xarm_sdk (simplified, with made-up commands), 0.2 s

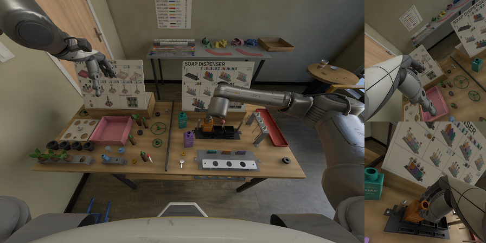R 610 -158 135, 3 2 -100, 96 -28 3, 19, tips 15 31 134, 26 65 136, 7 67 135, -11 47 60. L 538 286 425, 0 0 -100, -100 0 0, 104, tips 9 10 133, 25 -112 135, 6 -113 135, -11 -113 131. Base. Head 0 50. Camera 133 1 686, 64 0 -77, 0 -100 0
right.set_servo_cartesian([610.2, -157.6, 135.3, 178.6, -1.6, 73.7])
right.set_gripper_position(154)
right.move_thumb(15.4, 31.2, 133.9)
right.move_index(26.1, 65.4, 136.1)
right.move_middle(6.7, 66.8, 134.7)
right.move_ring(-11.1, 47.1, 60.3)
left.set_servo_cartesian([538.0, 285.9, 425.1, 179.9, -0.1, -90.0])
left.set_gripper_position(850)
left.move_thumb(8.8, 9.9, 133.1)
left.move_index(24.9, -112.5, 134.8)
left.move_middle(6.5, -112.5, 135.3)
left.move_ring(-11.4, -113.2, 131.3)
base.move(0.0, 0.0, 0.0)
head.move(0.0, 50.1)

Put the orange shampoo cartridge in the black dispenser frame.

right.set_servo_cartesian([609.9, -157.8, 135.6, 178.6, -1.6, 73.8])
right.set_gripper_position(176)
right.move_thumb(15.3, 29.8, 133.9)
right.move_index(26.3, 66.7, 136.1)
right.move_middle(6.8, 68.3, 134.8)
right.move_ring(-11.1, 46.4, 60.2)
left.set_servo_cartesian([537.9, 285.9, 424.9, 179.9, -0.1, -90.0])
base.move(-0.1, -0.1, 0.0)
head.move(0.1, 50.0)
